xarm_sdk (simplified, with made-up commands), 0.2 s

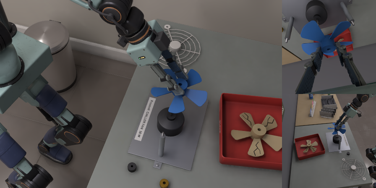R 598 135 200, 57 15 -81, -25 97 1, 38. Base. Camera 822 -453 1018, -29 50 -82, 86 51 0
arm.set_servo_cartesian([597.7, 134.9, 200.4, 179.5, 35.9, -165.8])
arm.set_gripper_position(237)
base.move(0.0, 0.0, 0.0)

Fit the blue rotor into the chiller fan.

arm.set_servo_cartesian([593.1, 115.2, 174.2, 179.6, 35.9, -167.9])
arm.set_gripper_position(176)
base.move(0.1, 0.0, 0.0)
